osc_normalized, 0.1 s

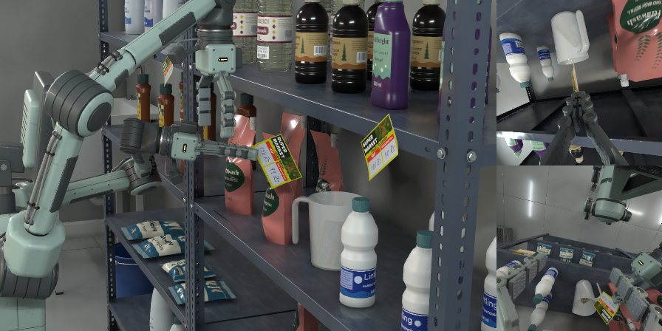R 430 -216 708, 0 0 -100, 0 100 0, 116. L 559 -57 625, 94 -29 -16, 30 95 0, 0. Camera -59 -1636 987, 35 91 -22, 93 -36 1

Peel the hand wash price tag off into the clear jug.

[0.000, 0.001, 0.000, 0.000, 0.000, 0.000, -1.00, 0.000, 0.001, 0.000, 0.000, 0.000, 0.000, 1.00]
